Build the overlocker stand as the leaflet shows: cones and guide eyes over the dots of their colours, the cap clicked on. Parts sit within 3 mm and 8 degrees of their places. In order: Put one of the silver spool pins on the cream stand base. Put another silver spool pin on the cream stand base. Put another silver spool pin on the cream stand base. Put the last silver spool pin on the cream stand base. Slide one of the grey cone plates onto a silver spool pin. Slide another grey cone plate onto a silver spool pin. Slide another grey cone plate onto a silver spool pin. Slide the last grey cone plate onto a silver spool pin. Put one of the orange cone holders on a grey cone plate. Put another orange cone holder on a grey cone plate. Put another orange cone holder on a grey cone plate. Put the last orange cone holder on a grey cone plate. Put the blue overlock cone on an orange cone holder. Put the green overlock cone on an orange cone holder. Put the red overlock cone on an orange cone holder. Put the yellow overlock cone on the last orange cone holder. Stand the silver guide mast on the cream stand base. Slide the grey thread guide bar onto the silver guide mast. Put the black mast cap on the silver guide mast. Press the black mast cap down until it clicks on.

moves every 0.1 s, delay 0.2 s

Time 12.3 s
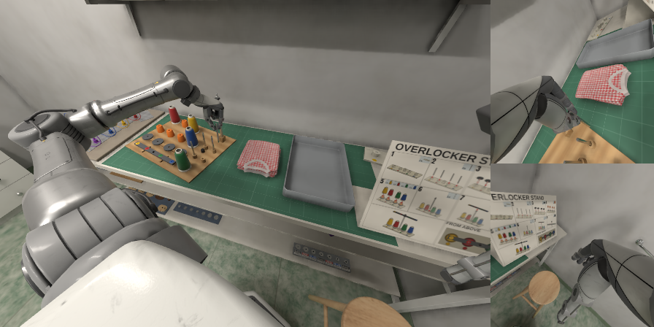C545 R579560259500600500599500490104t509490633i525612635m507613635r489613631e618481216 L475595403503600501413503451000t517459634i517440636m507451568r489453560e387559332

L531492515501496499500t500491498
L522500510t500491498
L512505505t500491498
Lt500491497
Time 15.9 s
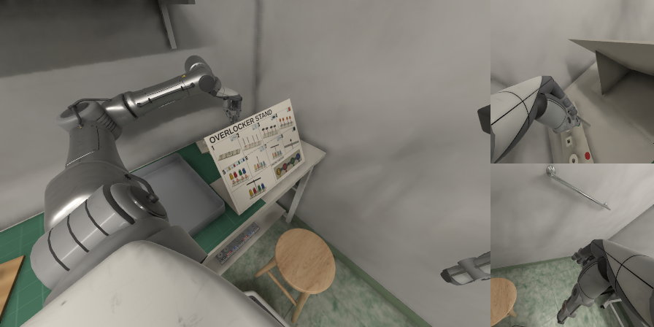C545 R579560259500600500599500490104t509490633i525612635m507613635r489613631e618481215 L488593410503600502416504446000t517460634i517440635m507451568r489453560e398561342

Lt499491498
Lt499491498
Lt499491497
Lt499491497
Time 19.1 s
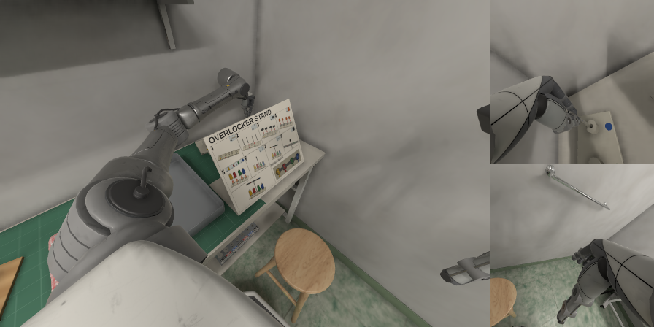C545 R579560259500600500599500490104t509490633i525612635m507613635r489613631e618480215 L505610453503600504439505421000t517460634i517440635m507451568r489453560e438577360

L500505498t498491497
L500504498t498491498
L500504498t498491498
L500504498t498491497
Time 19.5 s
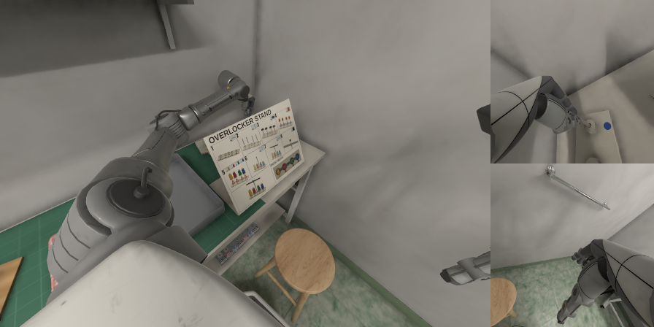C545 R579560259500600500599500490104t509490633i525612635m507613635r489613631e618480215 L505613453503600504439505421000t517460634i517440635m507451568r489453560e438578360

L500505499t498491497
L500504499t498491497
L500504499t498494498i501506498
L500503498t499498500i500502500
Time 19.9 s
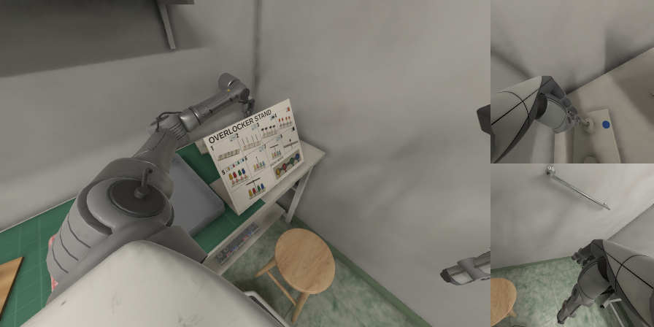C545 R579560259500600500599500490104t509490633i525612635m507613635r489613631e618480215 L505616453503600504439505421000t517460634i517440636m507451568r489453560e438579359

L500502498t500501500i500499500
hold
Li500499499
Lt500501500i500499500
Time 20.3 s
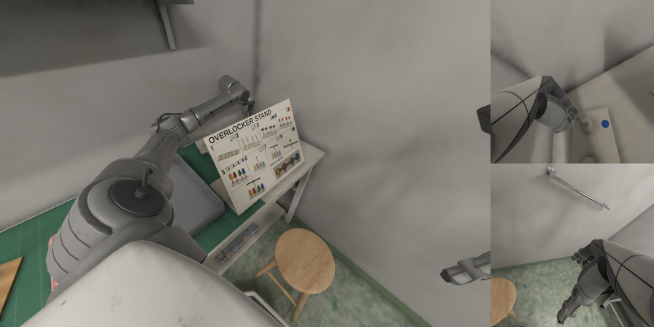C545 R579560259500600500599500490104t509490633i525612635m507613635r489613631e618481215 L505617453503600504439505421000t517461635i517439636m507452568r489453560e438580359

Lt499503500i499496500
Lt499505500i499495500m500500502r500502504
Lt499503500i499496500m500501508r500501505
Li500498500m500501505r500501506
Lm500503505r500501506
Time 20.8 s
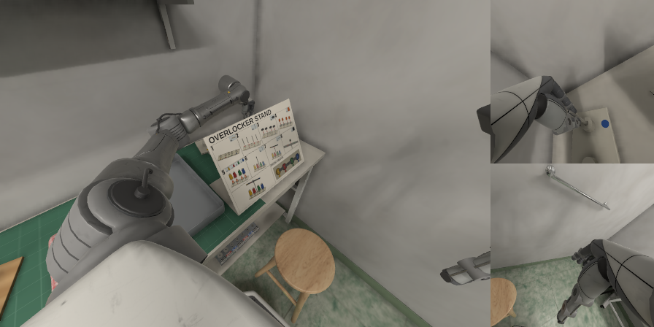C545 R579560259500600500599500490104t509490633i525612635m507613635r489613631e618480215 L505617453503600504439505421005t516465635i517435635m507452569r489455562e438580359

Lm500502504r500501505
L500493498r500501504
L500484498
L500473495t499503500i499497500m500499502r500501502
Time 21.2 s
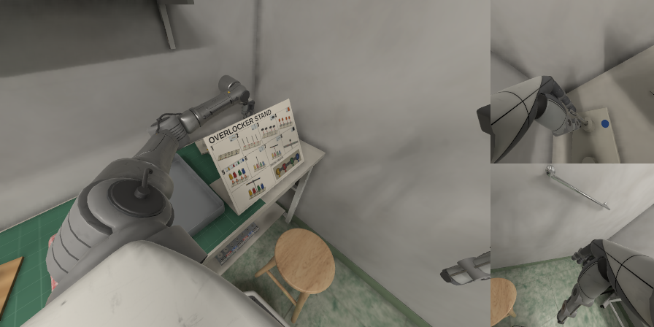C545 R579560259500600500599500490104t509490633i525612635m507613635r489613631e618480215 L505617453503600504439505421005t516465635i517433636m507455576r489456569e438579359

L499466489501501500500t499504500i499496500
L498464477500506500500
L495465466500513500500m499499502
L494468459500518500500
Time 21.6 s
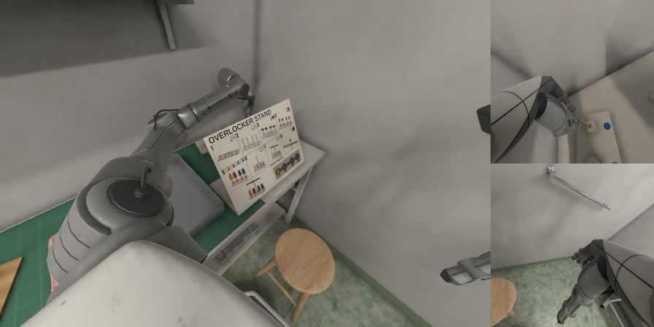C545 R579560259500600500599500490104t509490633i525612635m507613635r489613631e618480215 L505606450503600505438506422010t515468635i516431636m507454579r489457571e433575359

L494471456499520500500e471483492
L495473455499520500500
L495474455499521500500
L495476455498521500500
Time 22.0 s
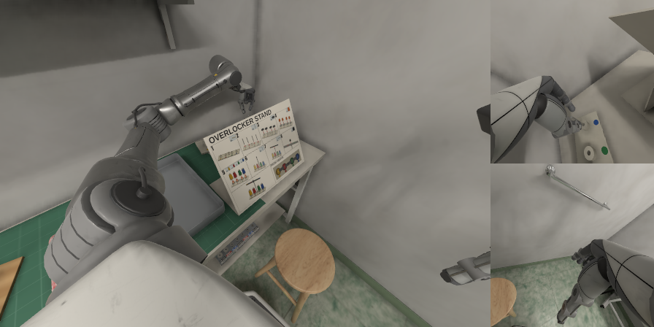C545 R579560259500600500599500490104t509490633i525612635m507613635r489613631e618481215 L503595436504600504423506437012t515469635i516429636m506453580r489457572e424570356

L494475456498521500500
L495477459499519500500
L495482463499517500500
L497490470499512500500
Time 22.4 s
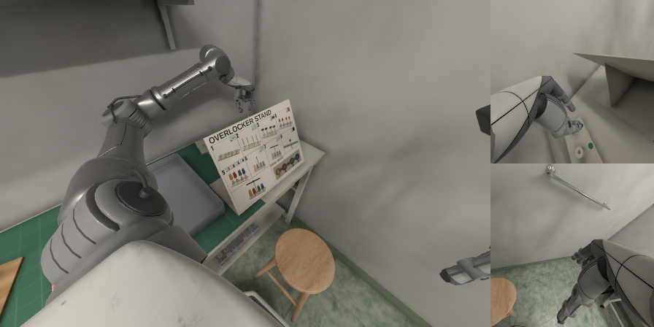C545 R579560259500600500599500490104t509490633i525612635m507613635r489613631e618481215 L500584416504600503406505465012t515469635i516429636m506453580r489457572e412563352

L497499478498506500500
L499503486
L499502493499501500500
hold
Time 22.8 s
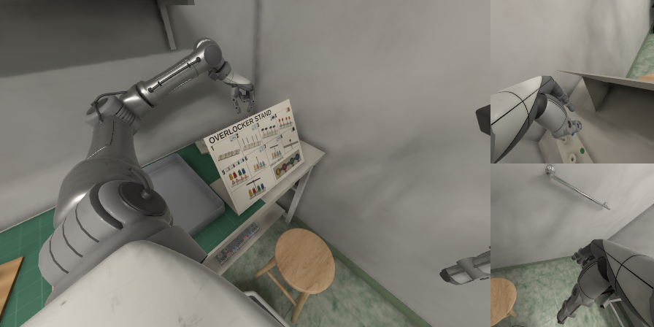C545 R579560259500600500599500490104t509490633i525612635m507613635r489613631e618481216 L499581405505600502403505478012t515469635i516429636m506453580r489457572e407561349

L500499499
hold
B500500502
B499499508
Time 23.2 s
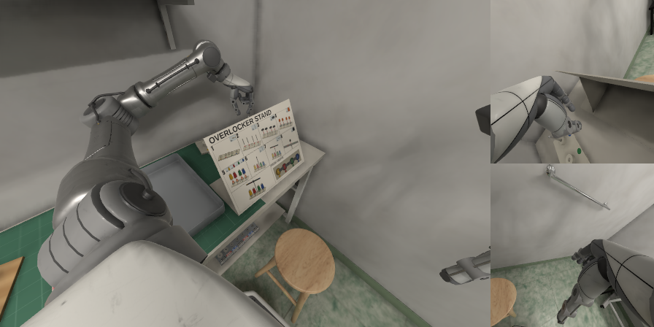C545 R579560259500600500599500490104t509490633i525612635m507613635r489613631e618481216 L499582404505600501402505479012t515469635i516429636m506453580r489457572e407561349

B497497516
B495495524
Li501500500 B494494531
B493493539
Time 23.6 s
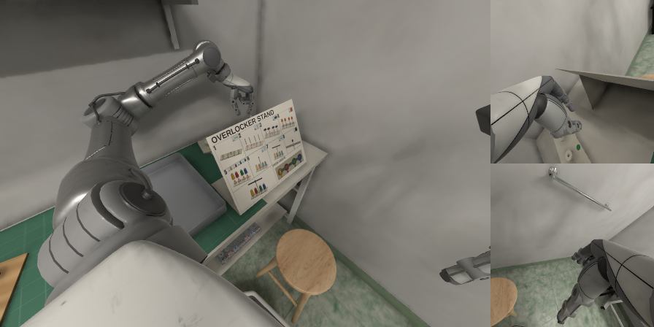C545 R579560259500600500599500490104t509490633i525612635m507613635r489613631e618481216 L499582404505600501402505479012t515469635i516429636m506453580r489457572e406561347

B492492547
Li499500500 B491491554
B490489560
B489488565
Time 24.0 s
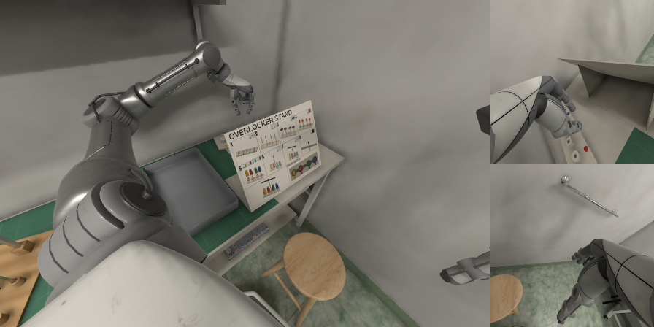C545 R579560259500600500599500490104t509490633i525612635m507613635r489613631e618481217 L499582404505600501402505479012t515469635i517429636m506453580r489457572e405561346

B488487571
B487487575
B487486579
B486485582
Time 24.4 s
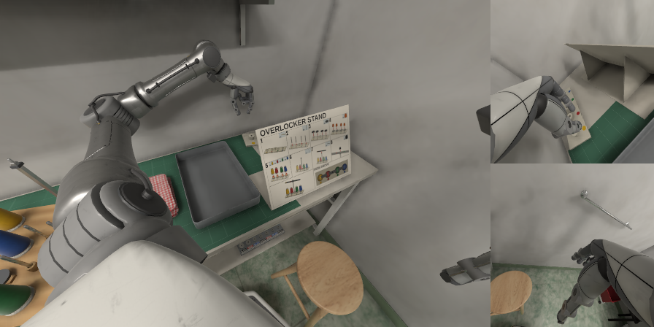C545 R579560259500600500599500490104t509490633i525612635m507613635r489613631e618481218 L499582404505600501402505479012t515469635i516429636m506453580r489457572e404561345

B486484585
B485484586
B486484587
B485484587
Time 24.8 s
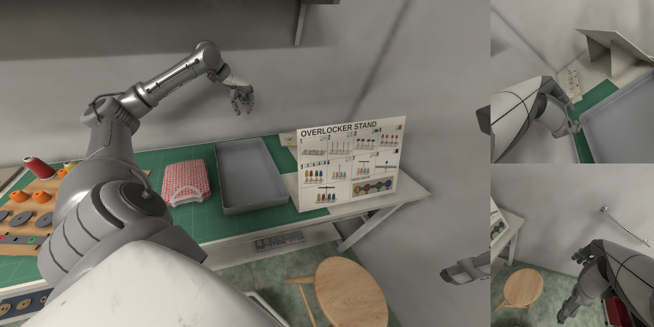C545 R579560259500600500599500490104t509490633i525612635m507613635r489613631e618481218 L499582404505600501402505479012t515469635i516429636m506453580r489457572e403561345

B486484586
B486485585
B486485583
B486485579
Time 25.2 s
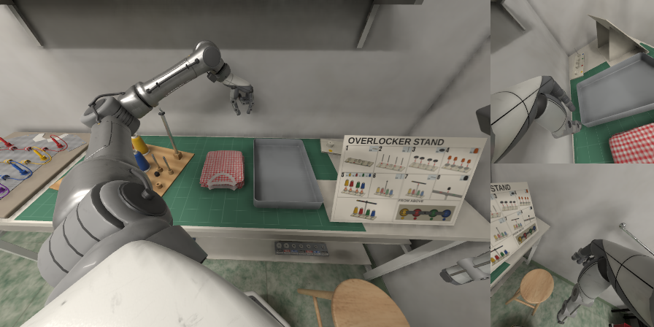C545 R579560259500600500599500490104t509490633i525612635m507613635r489613631e618481218 L499582404505600501402505479012t515469635i516429636m506453580r489457572e404561345

B487486575
B488487571
B489488567
B490489561
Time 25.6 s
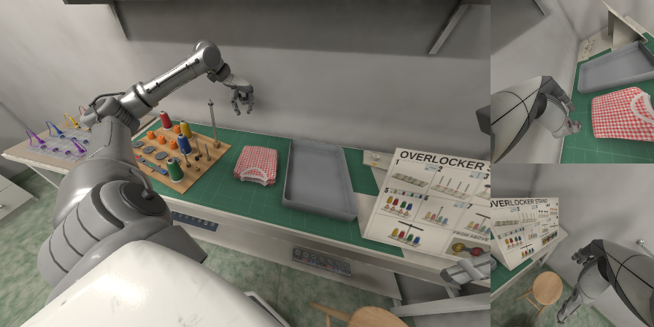C545 R579560259500600500599500490104t509490633i525612635m507613635r489613631e618481218 L499582404505600501402505479012t515469635i516429636m506453580r489457572e404561346

B491491554
B492492547
B493493540
B494494533
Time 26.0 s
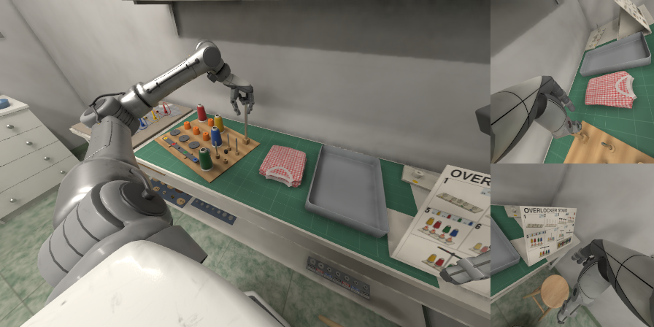C545 R579560259500600500599500490104t509490633i525612635m507613635r489613631e618481217 L499582404505600501402505479012t515469635i516429636m506453580r489457572e406561347

B495495525
B497497517
B499499509
hold
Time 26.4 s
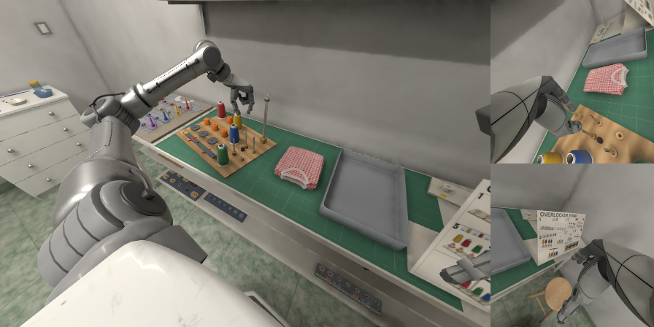C545 R579560259500600500599500490104t509490633i525612635m507613635r489613631e618481216 L499582404505600501402505479012t515469635i516429636m506453580r489457572e407561349

hold
hold
hold
L496495497500501500500
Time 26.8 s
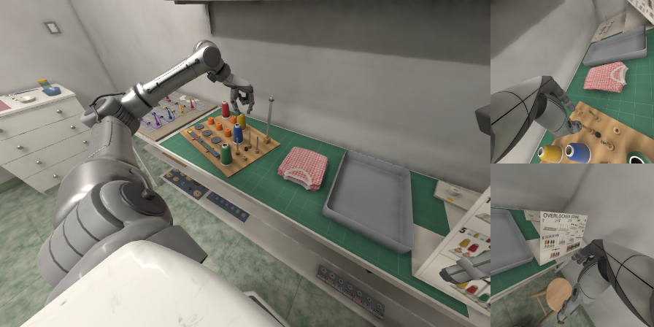C545 R579560259500600500599500490104t509490633i525612635m507613635r489613631e618481215 L499582404505600501402505479012t515469635i516429636m506453580r489457572e407561349

L492493497500503500500
L490495497500507500500
L489500496500511500500
L489505496500512500500
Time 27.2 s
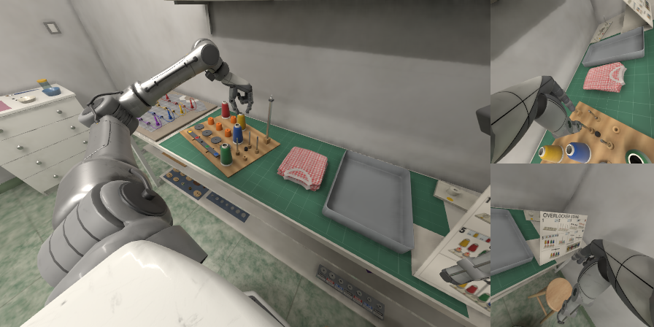C545 R579560259500600500599500490104t509490633i525612635m507613635r489613631e618481216 L497580404505600501402505482012t515469635i516429636m506453580r489457572e406560348

L490509497500511500500
L491519497500507501500
L493530497
L496541497
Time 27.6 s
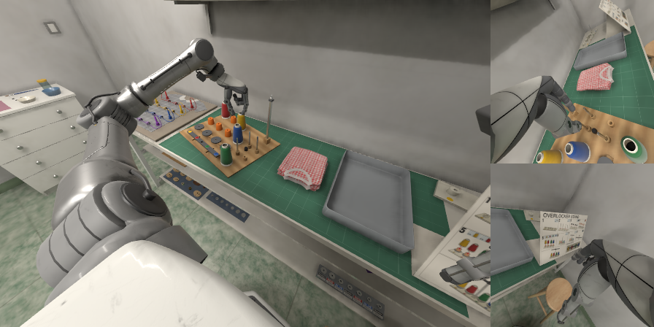C545 R579560259500600500599500490104t509490633i525612635m507613635r489613631e618481215 L493583403505600500400505498012t515469635i516429636m506453580r489457572e405562348

L498546498
L500541499
L501531499
L501517498
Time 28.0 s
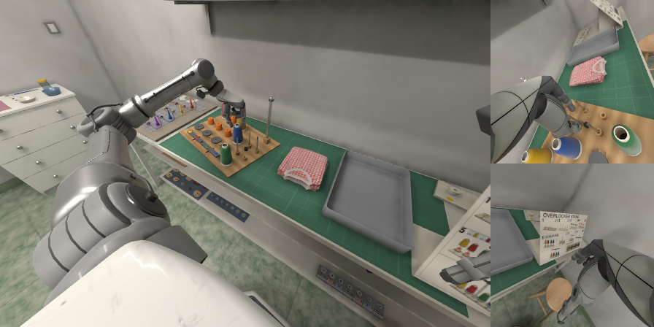C545 R579560259500600500599500490104t509490633i525612635m507613635r489613631e618481216 L491599403504600500400504499012t515469635i516429636m506453580r489457572e404568345

L500506498
hold
hold
L500499499
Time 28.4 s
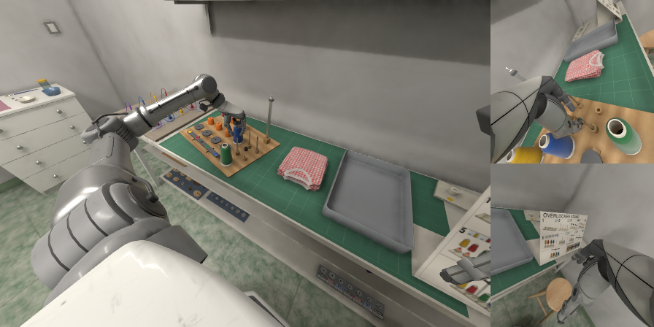C545 R579560259500600500599500490104t509490633i525612635m507613635r489613631e618481215 L491608403504600500400504499012t515469635i516429636m506453580r489457572e403573344

hold
L500500498
L500503498
L499509498
L499515499
L500519499
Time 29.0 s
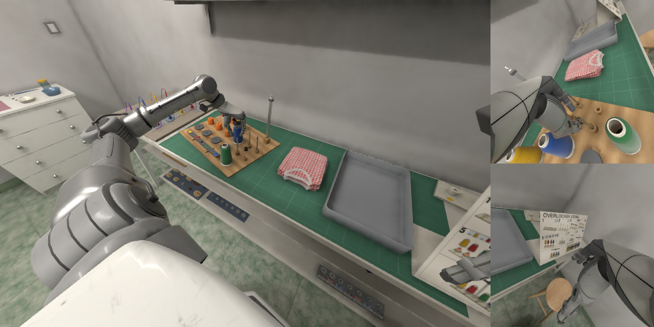C545 R579560259500600500599500490104t509490633i525612635m507613635r489613631e618481216 L491609403504600500400504499012t515469635i516429636m506453580r489457572e403574344

L500517498
L500513498
L500506499
hold
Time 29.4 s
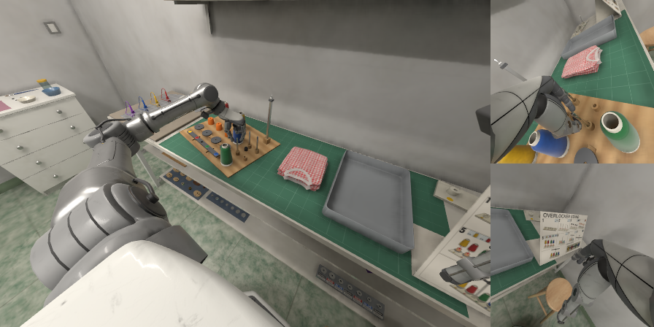C545 R579560259500600500599500490104t509490633i525612635m507613635r489613631e618481215 L491616403504600500400504499012t515469635i516429636m506453580r489457572e403577343

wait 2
Lt501495500i500504500
Lt501493500i500506500
Li500506500
Lt501494500i501506500
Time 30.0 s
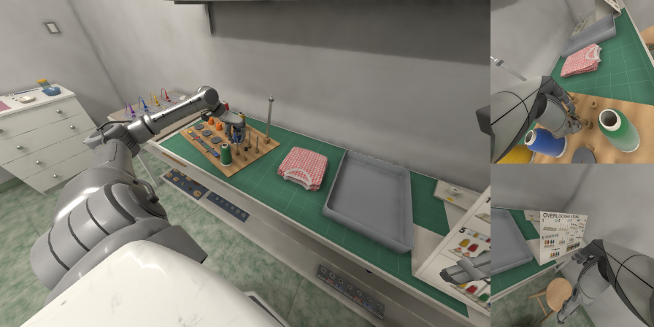C545 R579560259500600500599500490104t509490633i525612635m507613635r489613631e618481216 L491618403504600500400504499009t516467635i516431636m506453580r489457572e403578343

Lt501495500i501506500
Lt501495500i501506500
Lt501494500i501506500
Lt501495498i501505498m500500499r500500499
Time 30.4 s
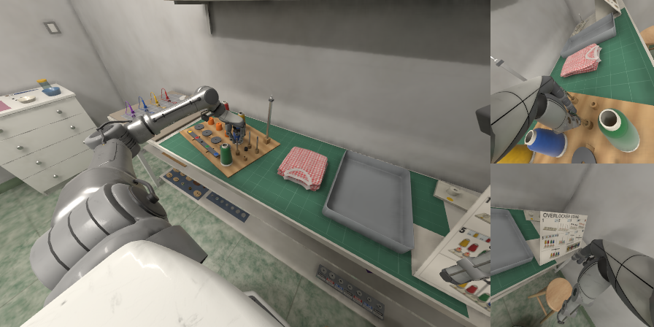C545 R579560259500600500599500490104t509490633i525612635m507613635r489613631e618481216 L491618403504600500400504499000t517460635i517438636m506453580r489457572e403578343

L500499499t501491496i501509496m500500497r500500497
Lt501491496i501510495
Lt501489497i501511497m501500496r500500497
Lt501490497r500500497
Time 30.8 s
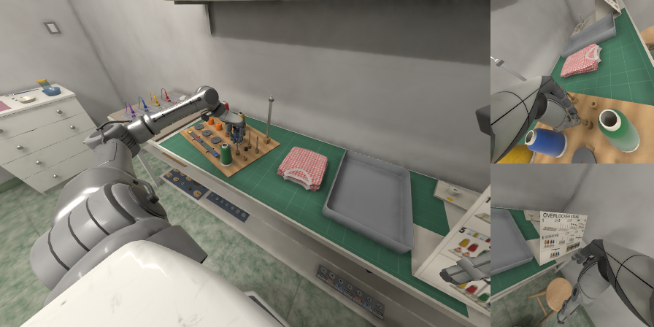C545 R579560259500600500599500490104t509490633i525612635m507613635r489613631e618481216 L491618403504600500400504499000t517459634i517439636m506453578r489457570e403578343

Lt501490497m500500497r500500497
Lt501490497i502511496m500500497r500499497
hold
Lt501490497i502510496m500500497r500499497
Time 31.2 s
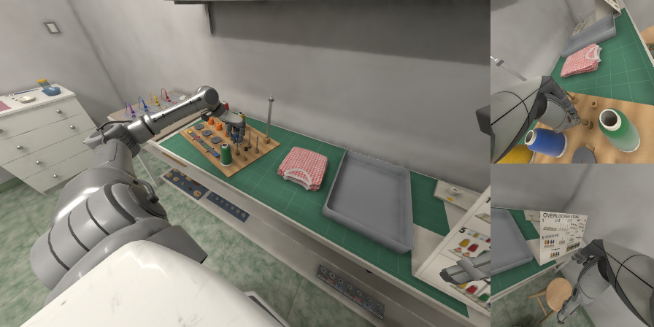C545 R579560259500600500599500490104t509490633i525612635m507613635r489613631e618481216 L491618403504600500400504499000t517459635i517440636m507453575r489457566e403578343

hold
Lt501490497m500500497r500499497
hold
Lt501490497m500499497r500499498
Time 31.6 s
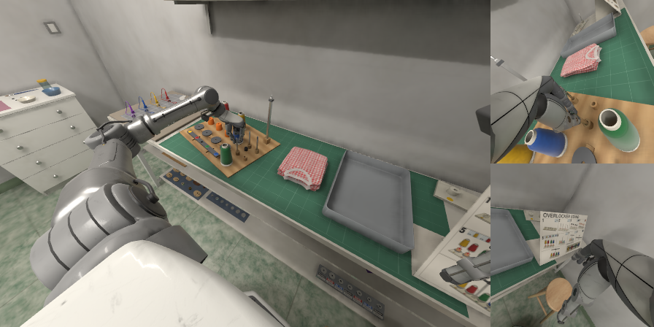C545 R579560259500600500599500490104t509490633i525612635m507613635r489613631e618481215 L491618403504600500400504499000t517459635i518440636m507453571r489455563e403578343

hold
L500494499
L500486499
L502474498
L505463498
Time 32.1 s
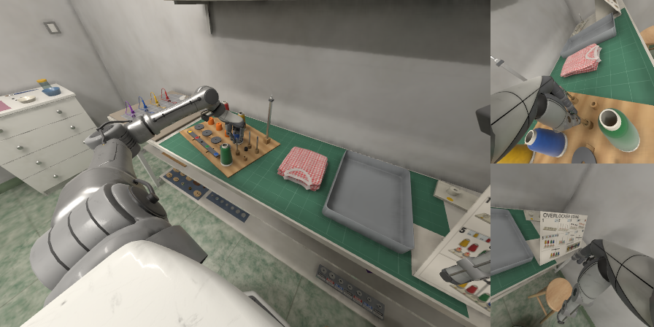C545 R579560259500600500599500490104t509490633i525612635m507613635r489613631e618481215 L491617403504600500400504499000t517459635i518440636m507452568r489454560e403577343

L514457497500498500500
L527457497500494500500
L539462497500490500500
L547470497500486499500
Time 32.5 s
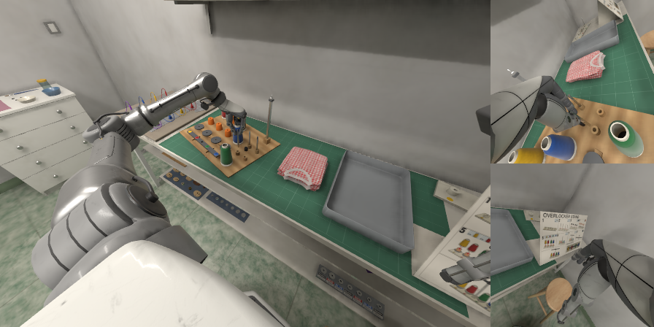C545 R579560259500600500599500490104t509490633i525612635m507613635r489613631e618481216 L495602403504600500400504496000t517459635i518440636m507452568r489454560e407571347

L551477496501484499500
L552482496501484499500
L551488495501485499500
L547495496500486499500
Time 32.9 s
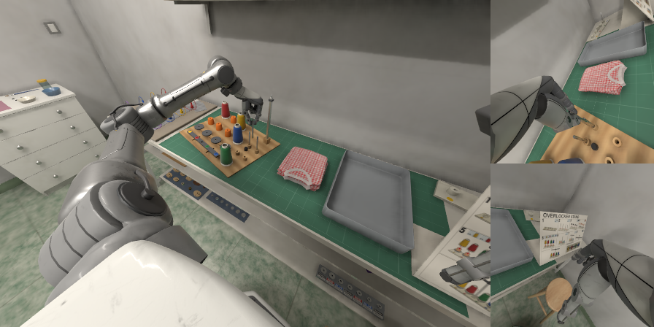C545 R579560259500600500599500490104t509490633i525612635m507613635r489613631e618481216 L514591402504600501403504477000t517459635i518440636m507452568r489454560e419570355

L537504496500490500500
L523511497501495500500
L510512498
hold
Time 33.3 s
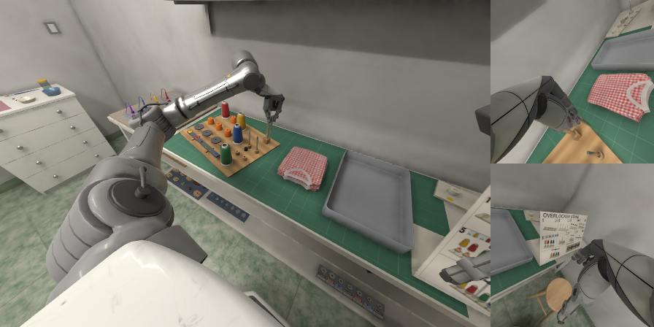C545 R579560259500600500599500490104t509490633i525612635m507613635r489613631e617481216 L531590401504600501408504460000t517459635i518440636m507452568r489454560e431573359

hold
L500499498
hold
B501500498
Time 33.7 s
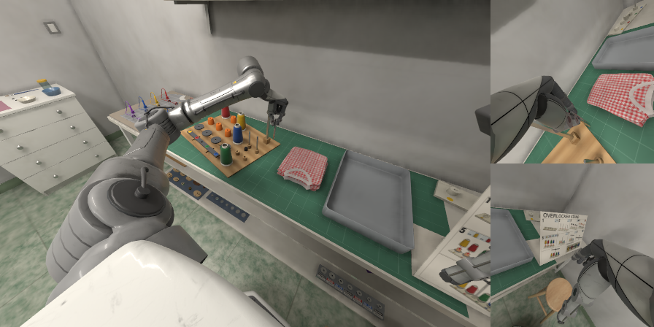C545 R579560259500600500599500490104t509490633i525612635m507613635r489613631e618481216 L533593401504600502408505460000t517459635i518440636m507452568r489454560e432574359

B502501492
B504503482
L501499499 B507505472
B510507463
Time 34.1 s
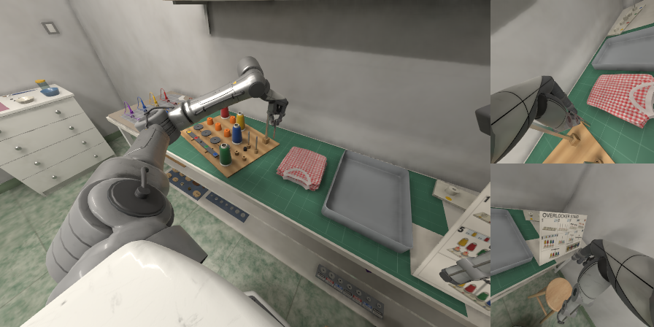C545 R579560259500600500599500490104t509490633i525612635m507613635r489613631e618481215 L533593401504600502408505460000t517459635i518440636m507452568r489454560e433574360

B512508454
B513509446
B515510438
B517511432
